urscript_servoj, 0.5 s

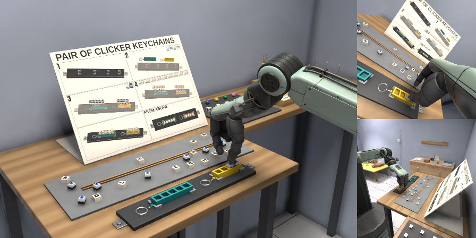R joints -18 -8 112 -13 -65 17, 521 116 55, 6 -2 -100, 100 3 6, 9, tips 20 36 149, 21 77 150, 8 52 89, -13 48 80. Torso joints 727. Base. Camera -148 647 486, 80 -47 -38, -51 -86 0
servoj([-0.3132, -0.1395, 1.9503, -0.2238, -1.1404, 0.2982])
rq_move(234)
set_thumb([0.020, 0.036, 0.149])
set_index([0.021, 0.077, 0.150])
set_middle([0.008, 0.052, 0.089])
set_ring([-0.013, 0.048, 0.080])
set_torso([0.727])
set_base([0.000, 0.000, 0.0000])

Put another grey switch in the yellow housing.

servoj([-0.3579, 0.0047, 1.8254, -0.4988, -1.3514, 0.7920])
rq_move(235)
set_thumb([0.019, 0.036, 0.149])
set_index([0.021, 0.076, 0.150])
set_middle([0.007, 0.052, 0.089])
